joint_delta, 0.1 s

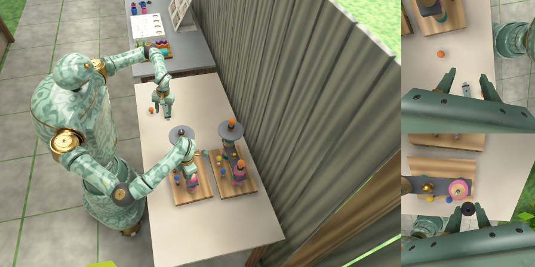R joints 83 38 -60 85 129 -140 64, 553 -253 244, 0 -1 -100, 53 -85 0, 31. L joints 96 42 -83 118 132 -110 12, 410 137 236, -7 -12 -99, -98 17 5, 56. Torso joints 304. Base. Camera 625 -856 1309, -1 62 -79, 100 2 0

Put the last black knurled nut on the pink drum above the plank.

R557449469447530488522487 L484522504515497499466500 B500500500
